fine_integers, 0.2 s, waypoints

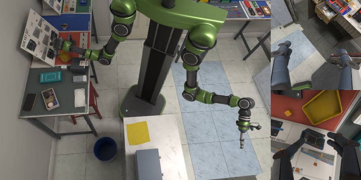R 190 -808 96, 10 -38 -92, 68 70 -21, 60, tips 0 -39 145, 12 38 146, -12 38 146. L 252 738 247, 20 61 -77, 97 -23 7, 126, tips 0 75 145, 12 -74 147, -12 -74 147. Base. Camera 814 162 1332, -44 -15 -89, -44 90 6
18987,-80823,9627,10319,26697,-4731,6010,0,-3891,14515,1152,3843,14645,-1151,3814,14635,25225,73822,24705,-20544,-16726,-8097,12610,0,7517,14543,1151,-7408,14653,-1152,-7408,14653,0,0,0

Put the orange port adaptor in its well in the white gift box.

11567,-85103,9435,11436,28552,-1670,6048,0,-3913,14517,1151,3866,14603,-1151,3845,14638,25218,73791,24730,-20536,-16719,-8078,12610,0,7519,14542,1152,-7410,14652,-1151,-7410,14652,2,5,1
